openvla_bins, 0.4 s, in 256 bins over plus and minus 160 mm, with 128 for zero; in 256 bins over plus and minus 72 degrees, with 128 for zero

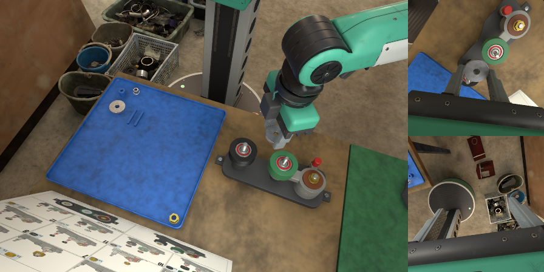R -447 -434 611, -3 52 85, -89 -40 21, 110. L 139 -6 572, -5 52 85, 23 84 -50, 40. Camera 1472, 4 -52 -85

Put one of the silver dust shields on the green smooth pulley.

128 128 128 128 128 128 255 147 152 125 128 128 128 70
